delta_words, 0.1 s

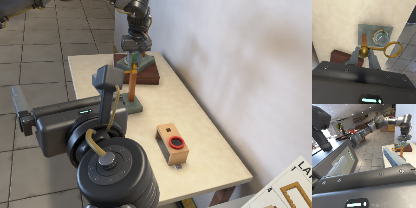R -117 253 345, -54 7 84, 84 5 53, 110. L -18 552 971, 0 100 0, -95 0 -30, 27. Base. Camera 1567, 8 61 79, 99 -13 0

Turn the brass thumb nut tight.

R right 0 L right 0 tipaway 0 open 18 B500500500
